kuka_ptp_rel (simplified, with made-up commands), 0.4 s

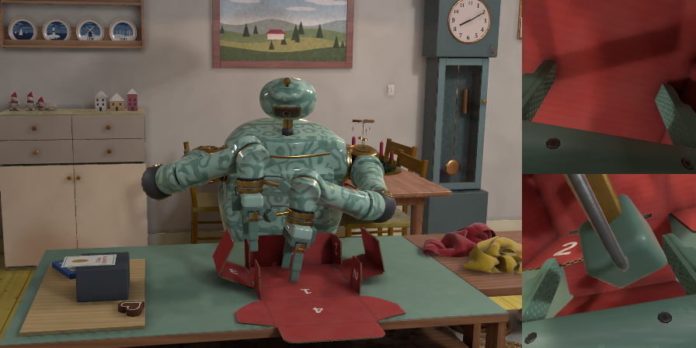R joints 105 33 -69 90 143 -140 21, 566 -162 97, -1 1 -100, 100 1 -1, 96. L joints 92 -3 -64 69 113 -125 20, 563 -61 16, 0 -17 -99, -100 0 0, 96. Torso joints 168. Base. Camera 2117 -385 545, -97 16 -18, 16 99 1

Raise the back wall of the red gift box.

R: PTP_REL {A1 2.38, A2 -6.76, A3 2.05, A4 -17.11, A5 -8.31, A6 2.33, A7 -13.67}
R: GRIP(96.0)
L: PTP_REL {A1 -0.27, A2 -0.06, A3 0.03, A4 -0.22, A5 -0.32, A6 0.18, A7 -0.32}
L: GRIP(95.9)
SET_torso({t1 1.5})
